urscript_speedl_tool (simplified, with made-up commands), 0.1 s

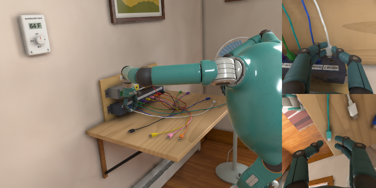R 544 488 1534, 9 99 8, -51 -3 86, 29, tips 0 -24 146, 12 23 147, -12 23 146. L -102 481 1378, -2 99 15, -69 10 -72, 8, tips 0 14 145, 12 -11 146, -12 -13 147. Base. Camera 553, -2 27 96, 100 9 0

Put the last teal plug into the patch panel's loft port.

right: speedl(in_tool([0.000, 0.000, 0.000, 0.00, 0.00, 0.00]), a=5)
right: rq_move(195)
right: set_thumb([0.000, 0.000, 0.000])
right: set_index([0.000, 0.000, 0.000])
right: set_middle([0.000, 0.000, 0.000])
left: speedl(in_tool([-0.047, 0.025, 0.010, 0.08, -0.18, 0.01]), a=5)
left: rq_move(254)
left: set_thumb([0.000, 0.000, 0.000])
left: set_index([0.000, 0.000, 0.000])
left: set_middle([0.000, 0.000, 0.000])
set_base([0.000, 0.000, 0.00])
